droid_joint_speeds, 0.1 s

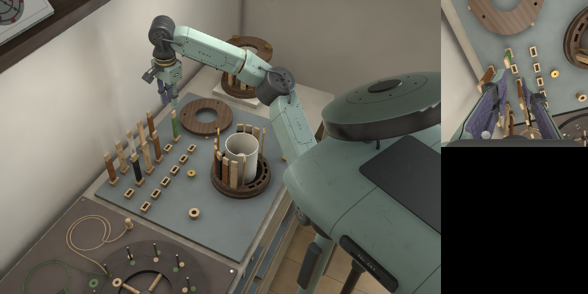R joints 25 114 -73 68 -72 114 -48, 768 121 1081, -2 0 -100, -99 -14 2, 24. Torso joints 601. Base. Camera -141 603 1916, 56 -42 -72, -60 -80 0

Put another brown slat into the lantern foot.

[-0.68, -0.08, -0.30, -0.93, -0.35, -0.08, -1.09, 0.80, 0.000, 0.000, 0.000, 0.00]
